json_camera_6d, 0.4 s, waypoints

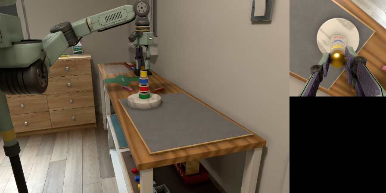R -5 -147 1001, 2 95 31, -76 -18 62, 29. Base. Camera 369, -2 -95 -31
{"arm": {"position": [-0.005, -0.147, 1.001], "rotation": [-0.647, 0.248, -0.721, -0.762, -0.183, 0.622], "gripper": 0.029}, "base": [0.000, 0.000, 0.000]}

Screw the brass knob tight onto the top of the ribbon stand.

{"arm": {"position": [-0.006, -0.147, 1.002], "rotation": [-0.916, 0.137, -0.378, -0.402, -0.278, 0.873], "gripper": 0.044}, "base": [0.000, 0.000, 0.000]}
